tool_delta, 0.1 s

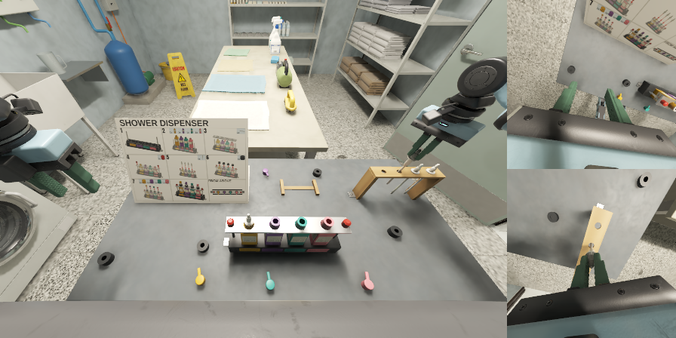R 475 336 362, 0 100 0, -51 0 86, 11. L -357 277 198, 1 100 1, 99 -1 15, 52. Base. Head 0 48. Camera 1332, 0 74 67, 100 0 0

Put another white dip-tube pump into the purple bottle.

R502500442500500500498 L500500500
